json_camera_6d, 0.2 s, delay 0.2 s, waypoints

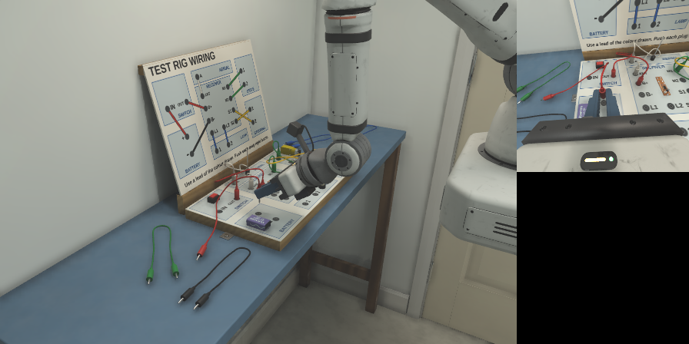R 10 41 945, -70 34 63, 52 -36 77, 11. Base. Camera 1346, 0 -90 -43
{"arm": {"position": [0.010, 0.041, 0.945], "rotation": [-0.492, -0.867, -0.077, 0.520, -0.363, 0.773], "gripper": 0.011}, "base": [0.000, 0.000, 0.000]}

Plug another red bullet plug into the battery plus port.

{"arm": {"position": [0.009, 0.049, 0.948], "rotation": [-0.481, -0.873, -0.074, 0.518, -0.352, 0.779], "gripper": 0.000}, "base": [0.001, 0.000, 0.000]}
